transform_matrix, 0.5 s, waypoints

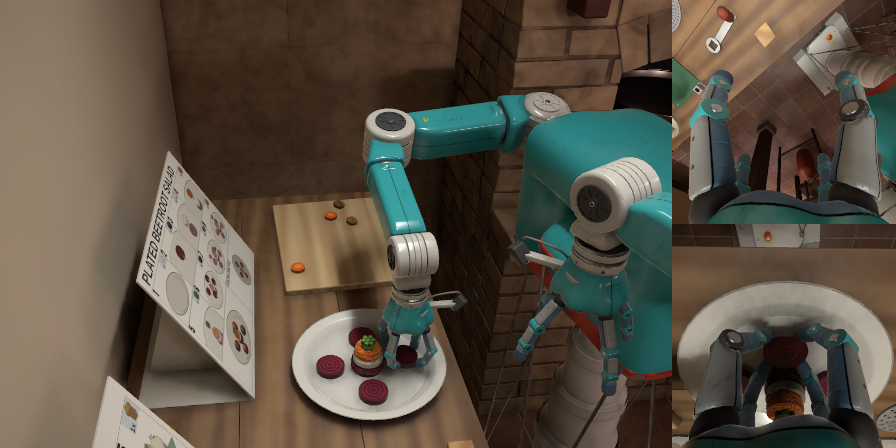R 409 -1 26, -1 0 -100, 78 62 -1, 42, tips 0 -26 123, 29 0 123, 0 29 123, -28 0 123. L 299 274 277, 0 0 -100, 0 -100 0, 126, tips 0 73 123, 73 0 123, 0 -73 123, -73 0 123. Base. Camera 730 781 835, -20 -82 -54, -97 24 0
right matrix: -0.622 0.783 -0.008 0.409 0.783 0.622 -0.001 -0.001 0.005 -0.007 -1.000 0.026; gripper: 0.042; thumb: 0.000 -0.026 0.123; index: 0.029 0.000 0.123; middle: 0.000 0.029 0.123; ring: -0.028 0.000 0.123
left matrix: 1.000 0.001 -0.002 0.299 0.001 -1.000 0.000 0.274 -0.002 0.000 -1.000 0.277; gripper: 0.126; thumb: 0.000 0.073 0.123; index: 0.073 0.000 0.123; middle: 0.000 -0.073 0.123; ring: -0.073 0.000 0.123
base: 0.000 0.000 0.000

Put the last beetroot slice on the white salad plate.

right matrix: -0.622 0.783 -0.008 0.409 0.783 0.622 0.000 -0.001 0.005 -0.006 -1.000 0.017; gripper: 0.039; index: 0.027 0.000 0.123; middle: 0.000 0.027 0.122; ring: -0.027 0.000 0.122
left matrix: 1.000 0.001 -0.001 0.299 0.001 -1.000 0.000 0.274 -0.001 0.000 -1.000 0.277
